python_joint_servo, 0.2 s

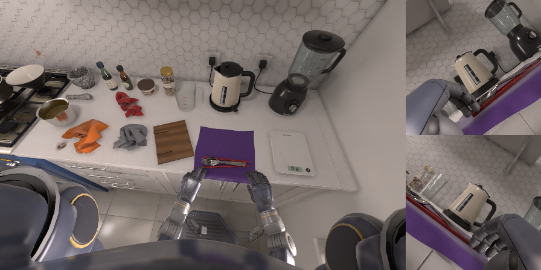R joints 20 -41 7 90 125 -56 -139, 310 -172 427, 73 22 -65, 62 20 76, 47, tips 14 16 124, 21 78 126, 3 78 125, -13 79 122, -28 81 109. L joints 23 -46 -18 88 -40 43 15, 309 35 428, 73 -23 -65, -62 20 -76, 47, tips 15 -16 124, 24 -78 125, 6 -79 126, -10 -40 66, -22 -39 60. Torso joints 725. Base. Head 6 57. Camera 100 7 1095, 54 5 -84, 10 -100 0
right.servo_j([0.346, -0.711, 0.128, 1.570, 2.187, -0.977, -2.421])
right.gripper.move(0.047)
right.move_thumb(0.014, 0.016, 0.124)
right.move_index(0.021, 0.078, 0.126)
right.move_middle(0.003, 0.078, 0.125)
right.move_ring(-0.013, 0.079, 0.122)
right.move_little(-0.028, 0.081, 0.109)
left.servo_j([0.403, -0.803, -0.321, 1.541, -0.696, 0.752, 0.260])
left.gripper.move(0.047)
left.move_thumb(0.015, -0.016, 0.124)
left.move_index(0.024, -0.078, 0.125)
left.move_middle(0.006, -0.079, 0.126)
left.move_ring(-0.010, -0.040, 0.066)
left.move_little(-0.022, -0.039, 0.060)
torso.move(0.725)
base.move(0.000, 0.000, 0.000)
head.move(0.098, 0.999)

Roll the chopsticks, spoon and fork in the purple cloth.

right.servo_j([0.347, -0.693, 0.115, 1.573, 2.175, -0.952, -2.407])
right.gripper.move(0.048)
right.move_thumb(0.015, 0.016, 0.124)
right.move_middle(0.004, 0.078, 0.125)
right.move_ring(-0.012, 0.078, 0.122)
right.move_little(-0.028, 0.080, 0.109)
left.servo_j([0.406, -0.782, -0.336, 1.543, -0.697, 0.727, 0.268])
left.gripper.move(0.048)
left.move_middle(0.006, -0.079, 0.125)
left.move_little(-0.021, -0.040, 0.059)
